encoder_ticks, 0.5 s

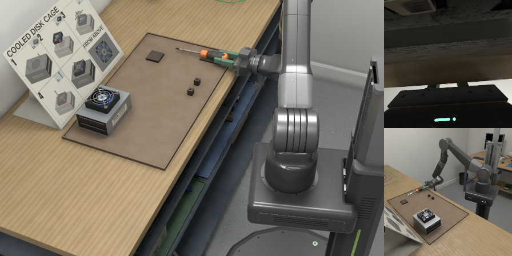R joints 86 67 83 105 78 28, 323 -513 24, 96 -26 -6, 26 97 0, 33. Torso joints 465. Base. Camera 130 1134 1317, 13 -70 -70, -99 -15 -3
3027,2814,2998,3246,2935,2368,33,465,0,0,2048

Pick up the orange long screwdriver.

2989,2629,3044,3122,2845,2247,0,465,0,0,2048
